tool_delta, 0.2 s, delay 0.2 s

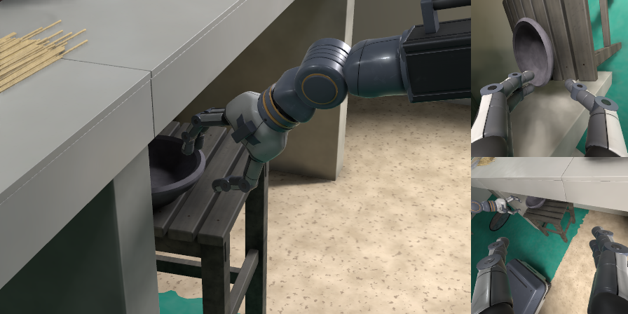R 283 293 1309, -71 61 -37, -21 32 93, 126, tips 0 -75 146, 12 74 147, -12 74 147. L -42 514 920, -60 70 38, 53 70 -47, 48, tips 0 33 146, 12 -32 147, -12 -32 147. Camera 1062, 0 48 88, 100 1 0

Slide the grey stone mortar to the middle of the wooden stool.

R500500500 L506502538500500500488t500493500i500507500m500507500
